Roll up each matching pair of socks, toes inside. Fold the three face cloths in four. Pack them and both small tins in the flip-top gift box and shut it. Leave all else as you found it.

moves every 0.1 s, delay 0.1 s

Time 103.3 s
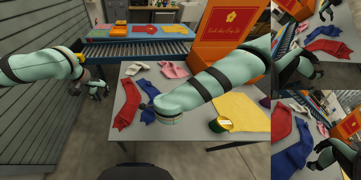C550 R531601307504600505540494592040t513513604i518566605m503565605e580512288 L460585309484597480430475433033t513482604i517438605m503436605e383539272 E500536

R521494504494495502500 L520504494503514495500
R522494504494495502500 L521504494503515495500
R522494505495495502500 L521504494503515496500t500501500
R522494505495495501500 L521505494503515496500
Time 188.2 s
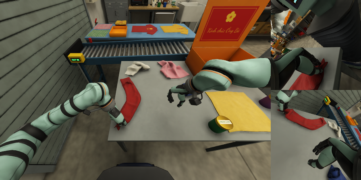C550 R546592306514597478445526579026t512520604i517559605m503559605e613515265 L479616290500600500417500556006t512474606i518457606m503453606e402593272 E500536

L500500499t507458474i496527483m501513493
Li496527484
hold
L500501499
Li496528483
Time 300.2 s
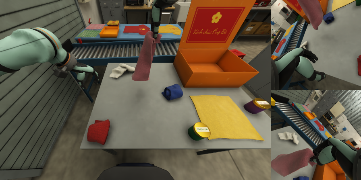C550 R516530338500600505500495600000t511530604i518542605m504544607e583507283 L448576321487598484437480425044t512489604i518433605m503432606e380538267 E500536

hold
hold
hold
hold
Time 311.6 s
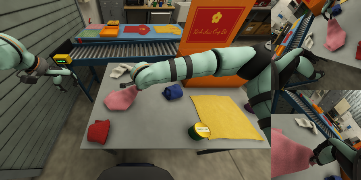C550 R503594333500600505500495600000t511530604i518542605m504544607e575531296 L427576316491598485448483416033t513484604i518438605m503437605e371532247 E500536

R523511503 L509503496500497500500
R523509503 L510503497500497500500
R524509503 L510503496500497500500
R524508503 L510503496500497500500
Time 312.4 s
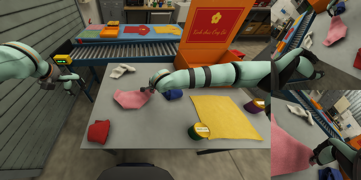C550 R523604337500600505500495600000t511530604i518542605m504544607e592538291 L435581314492598484457483412033t513484604i518438605m503437605e372534251 E500536

R507501500 L503500498
hold
hold
hold
hold
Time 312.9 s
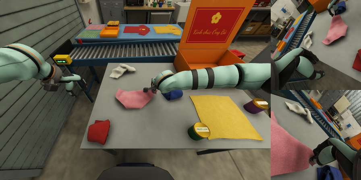C550 R526606338500600505500495600000t511530604i518542605m504544607e594539290 L436581313493598484458483411033t513484604i518438605m503437605e372534252 E500536

L509501499501497499500t500498500i500502500m500503500
L518503499503495497500t500494499i500503499m500502499
L523504499503493496500t500499500i500501500m500502500
R501498499 L526505498503492495500t500494499i500504499m500503499
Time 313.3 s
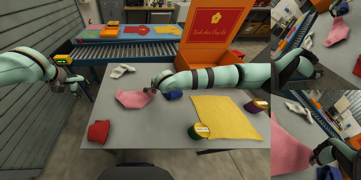C550 R526606338500600505500495600000t511530604i518542605m504544607e594539290 L441583313496599486463486408028t513480604i518440605m503439605e373535254 E500536

L530506498504491494500t501487497i500508499m500505499
L532506499505490493500t500499500i500500501m500501500
L533507499505490493500t500506501m500498501
L534508499505489493500
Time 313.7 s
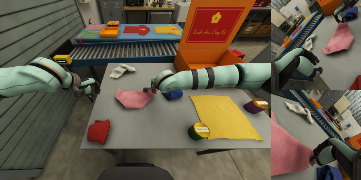C550 R526606338500600505500495600000t511530604i518542605m504544607e594539290 L455586313507599492476494403019t513475603i518443605m503442605e376540262 E500536

L535509499504489493500i500498500
L535509498504490493500
L533509498504490494500
L532510498504491494500
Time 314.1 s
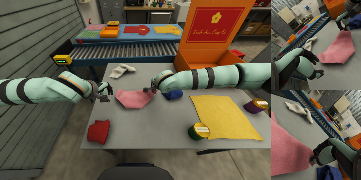C550 R526606338500600505500495600000t511530604i518542605m504544607e594539289 L468590313516599499489501401029t513481604i518440605m503440605e385547275 E500536

L529511498504492495500
L526512498504492496500
L525513498504493497500
L525516498504494499500
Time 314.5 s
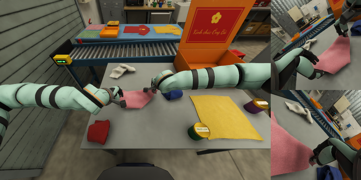C550 R526606338500600505500495600000t511530604i518542605m504544607e594539289 L483596313524597508504508400029t513482604i518440605m503440605e397555285 E500536

L524518498504495500500
L522519498505495501500
L517518498504496501500
L511516498503497500500
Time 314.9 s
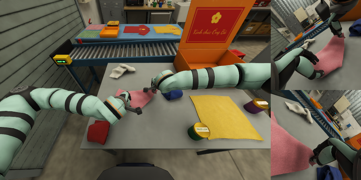C550 R526606338500600505500495600000t511530604i518542605m504544607e594539289 L493605313522596516512514402029t513482604i518440605m503440605e410564291 E500536

L505513499
L501511498
L500510498
L500509499e500503499
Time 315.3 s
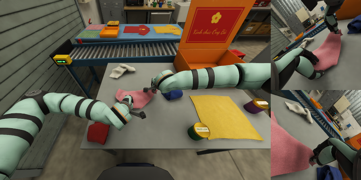C550 R526606338500600505500495600000t511530604i518542605m504544607e594539289 L495611313522596518514516402029t513482604i518440605m503440605e414570291 E500536

L500507499
L500504499
L499502499
hold
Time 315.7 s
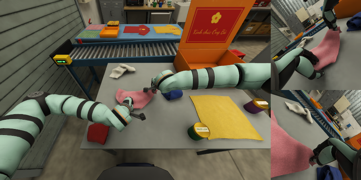C550 R526606338500600505500495600000t511530604i518542605m504544607e594539289 L495614313522596518514516402029t513482604i518440605m503440605e414571291 E500536

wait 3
Lt500496500i500505500m500505500
L500499500
Li500505500m500505500
Lt500497501i500505500m500505500
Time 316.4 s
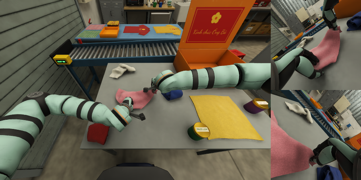C550 R526606338500600505500495600000t511530604i518542605m504544607e594539289 L495615314522596518514516402023t513479604i518443605m503443605e414571291 E500536

Li500505500m500505500
Lt500496500i500505500m500505500
L500500499t500494500i500506500m500505500
Li500506500m500506500
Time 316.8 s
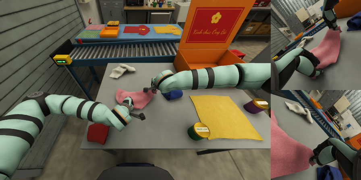C550 R526606338500600505500495600000t511530604i518542605m504544607e594539289 L495615314522596518514516402015t513476605i518449606m503448605e414571291 E500536

Lt499495500i500506500m500506500
L500500499t500494500i500506500m500506500
Lt500493500i500507499m500506500
Lt500492499i500508498m500506499
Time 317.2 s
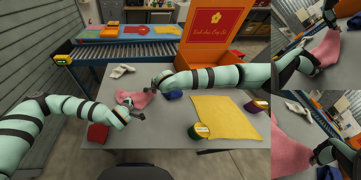C550 R526606338500600505500495600000t511530604i518542605m504544607e594539289 L495615314522596519514516402005t513472605i518454606m503454606e414571291 E500536

Lt501488496i499508497m500505498
Lt503472488i497518492m501510495
Lt506459477i496525485m501515491
Lt507456473i496528483m501516491
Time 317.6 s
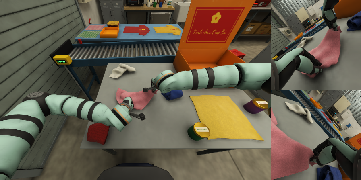C550 R526606338500600505500495600000t511530604i518542605m504544607e594539290 L495615314522596519514516402002t512472606i518458605m503456606e414571291 E500536

hold
L501500500
hold
L500501500i496527483
L499501501
hold
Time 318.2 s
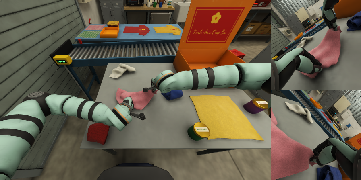C550 R526606338500600505500495600000t511530604i518542605m504544607e594539290 L495615314522596518514516402000t512470605i518459605m504457606e414571291 E500536

L500500501
L500501501
L500501501
L499500501
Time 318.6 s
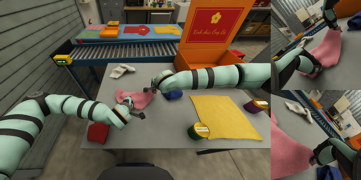C550 R526606338500600505500495600000t511530604i518542605m504544607e594539290 L495615315522596518514516402000t512470605i518459605m504458606e414571291 E500536

hold
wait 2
L500500500
hold
hold
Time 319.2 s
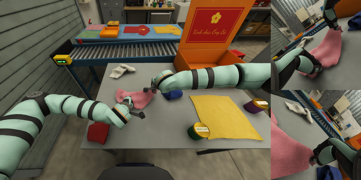C550 R526606338500600505500495600000t511530604i518542605m504544607e594539290 L494615315522596518514516402000t512470605i518459605m504458606e414571291 E500536

R500494499 L499494501499501500500
R500490498 L497486502499502499500
R501486498 L497480503498502498500
R501484497 L496477503498502498500
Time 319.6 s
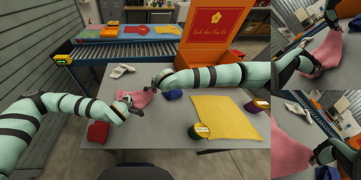C550 R526604337500600505500495600000t511530604i518542605m504544607e594538289 L494612316523596517512514402000t512470605i518459605m504458606e412569291 E500536

R501484496 L496475503498503498500
R501484496 L495476504498503498500
R501484496 L494477505498503498500
R501483496 L494478505498503498500
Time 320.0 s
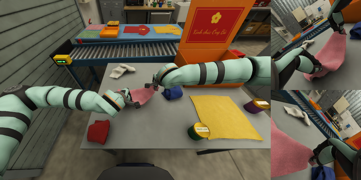C550 R527597336500600505500495600000t511530604i518542605m504544607e596534288 L492601318527596512508510401000t513470605i518459605m504458606e408562290 E500536

R501482495 L494477505499503498500
R501483494 L493476506499503498500
R501483494 L492477506498503498500
R501483493 L492478506498502498500
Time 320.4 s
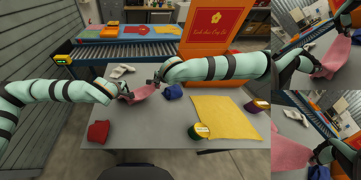C550 R528590334500600505500495600000t511530604i518542605m504544607e597530286 L489592321530595509504508400000t513469605i518459605m504458606e403555289 E500536

R501484493 L493480506499502498500e490486495
R501485494 L494482505499503498500
R501488496 L495485504
R501491496 L496488503500501499500
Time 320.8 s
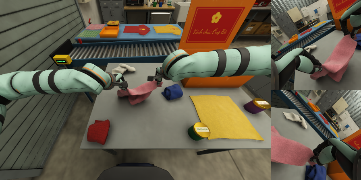C550 R528583332500600505500495600000t511530604i518542605m504544607e598526284 L486584323533594506501506400000t513469605i518459605m504458606e398549286 E500536

R500494497 L498493501
hold
hold
hold
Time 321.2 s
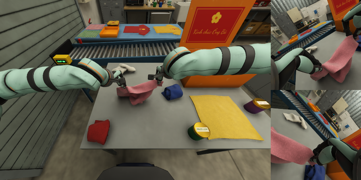C550 R528582331500600505500495600000t511530604i518542605m504544607e599524283 L486582324534594505500506400000t513469605i518459605m504458606e397548285 E500536

hold
hold
L499499499
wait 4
R499493497 L497493499
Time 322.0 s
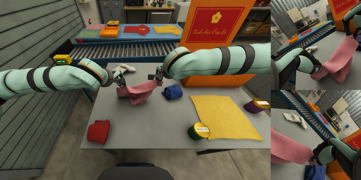C550 R528582331500600505500495600000t511530604i518542605m504544607e599524283 L485582324534594505500506400000t513469605i518459605m504458606e397548285 E500536

R496487496 L494486499500500501500
R494482494 L492481498
R494480493 L492479498500500501500
R494479493 L491477499
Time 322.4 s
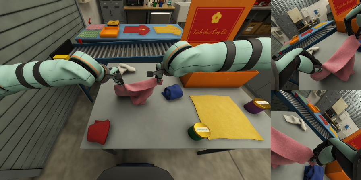C550 R526576330500600505500495600000t511530604i518542605m504544607e598522283 L482576324533594505500506400000t513469605i518459605m504458606e395544284 E500536

R494478493 L491476499500500501500
R494478493 L491476499499500502500
R494478492e495485496 L492476499
R495478491 L493476498500500502500
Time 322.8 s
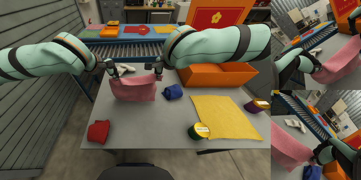C550 R524567327500600505500495600000t511530604i518542605m504544607e596516281 L478566324531595505500505400000t513469605i518459605m504458606e393538281 E500536

R496477491 L493475496500500503500
R497477491 L494474495500500503500
R497477490 L494475494500500503500
R498480491 L495479495
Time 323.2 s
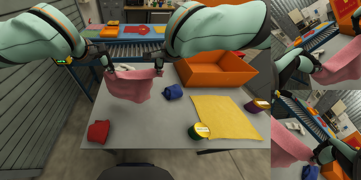C550 R522559324500600505500495600000t511530604i518542605m504544607e595510279 L476557323528596505500505400000t513469605i518459605m504458606e392531279 E500536

R499485493 L496483495500500502500
R499491496 L498490497
hold
hold
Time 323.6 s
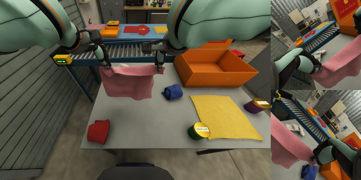C550 R521553322500600505500495600000t511530604i518542605m504544607e594506277 L474550322525597505500505400000t513469605i518459605m504458606e392526278 E500536

hold
hold
hold
hold
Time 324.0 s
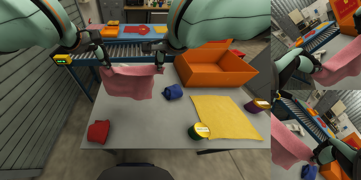C550 R521553322500600505500495600000t511530604i518542605m504544607e594506277 L474551322525597505500505400000t513469605i518459605m504458606e392526277 E500536

hold
hold
hold
hold
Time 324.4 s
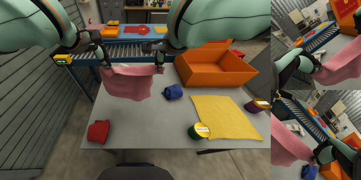C550 R521553322500600505500495600000t511530604i518542605m504544607e594506277 L474551322525597505500505400000t513469605i518459605m504458606e392526277 E500536

hold
hold
hold
hold
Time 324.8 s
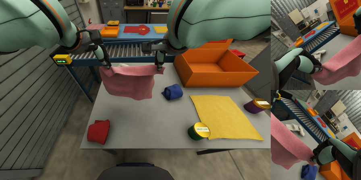C550 R521553322500600505500495600000t511530604i518542605m504544607e594506277 L474551322525597505500505400000t513469605i518459605m504458606e392526277 E500536

hold
hold
hold
R502498505 L501498505
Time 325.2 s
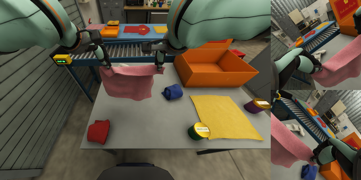C550 R521553322500600505500495600000t511530604i518542605m504544607e594506277 L474551322525597505500505400000t513469605i518459605m504458606e392526277 E500536

R503498512 L502498511
R504499516 L503499516500500501500
R505499519 L503499519500500502500
R505498521 L503499521
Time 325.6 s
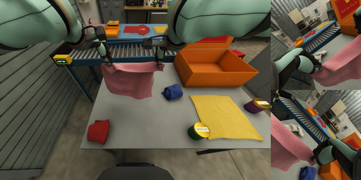C550 R522553326500600505500495600000t511530604i518542605m504544607e594508278 L475550326525597505500505400000t513469605i518459605m504458606e394527280 E500536

R505497522 L503499522501500501500
R504497523 L503499523501500501500
R504498524 L503499523
R503498524 L502499523501500501500
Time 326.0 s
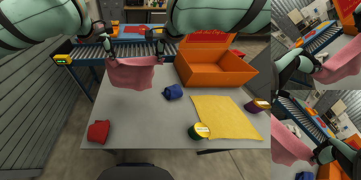C550 R524552336500600504500496600000t511530604i518542605m504544607e593511281 L476551336523597504500505400000t513469605i518459605m504458606e399529284 E500536

R502498523 L501499523
R502500524 L500501524
R501502525 L499503525
R501505526 L499505527
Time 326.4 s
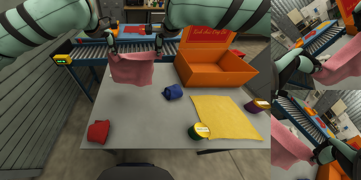C550 R524552347500600504500496600000t511530604i518542605m504544607e590514284 L477551347522597505499505400000t513469605i518459605m504458606e403531287 E500536

R501508526 L500507526
R501510521 L500509520
R501511513 L499511513
R500514502 L499514503
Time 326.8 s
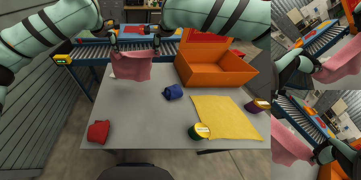C550 R524557359500600504500496600000t511530604i518542605m504544607e585518288 L477555359522597505499505400000t513469605i518459605m504458606e408535290 E500536

R500518494 L499518494
R501520489 L499521489
R501522486 L499522487
R501520485 L500520486
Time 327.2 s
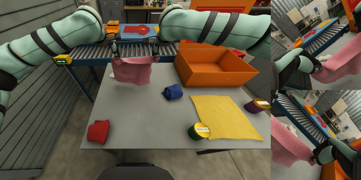C550 R524564357500600505500495600000t511530604i518542605m504544607e587522289 L477563358522597505500506400000t513469605i518459605m504458606e406539290 E500536

R501518485 L499517485
R501515484 L499515483
R501514483 L499514482
R501514482 L499514482
